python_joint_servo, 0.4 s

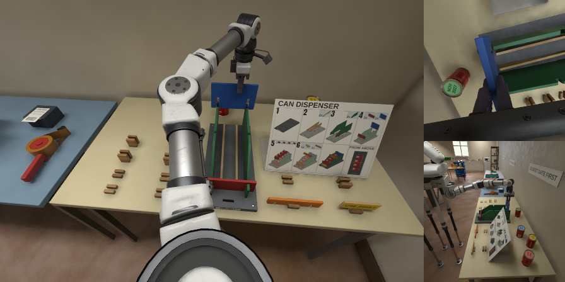R joints -11 101 87 52 83 100 58, 878 -178 254, -1 0 -100, -99 17 1, 9. Torso joints 661. Base. Head -5 48. Camera 249 -7 650, 67 -6 -74, -9 -100 0
arm.servo_j([-0.192, 1.768, 1.511, 0.907, 1.444, 1.746, 1.009])
arm.gripper.move(0.009)
torso.move(0.661)
base.move(0.000, 0.000, 0.000)
head.move(-0.089, 0.838)

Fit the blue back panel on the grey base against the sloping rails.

arm.servo_j([-0.217, 1.712, 1.537, 0.965, 1.469, 1.686, 0.984])
arm.gripper.move(0.000)
head.move(-0.090, 0.838)
